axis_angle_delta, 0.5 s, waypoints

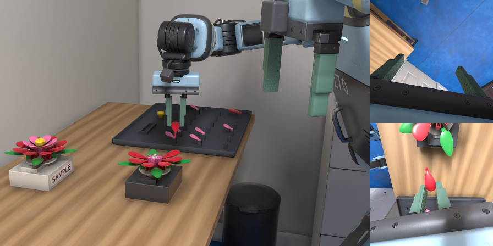R 462 -176 127, 0 0 -100, 100 -3 0, 20. L 321 345 331, 1 0 -100, -25 97 0, 110. Base. Camera 475 902 470, -3 -95 -31, -100 3 2

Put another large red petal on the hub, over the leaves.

right position: 3.1 6.6 -0.6; rotation: -0.02 0.00 -1.00 14.2; gripper: 1.8
left position: 0.0 0.0 0.0
base: 0.0 0.0 0.0
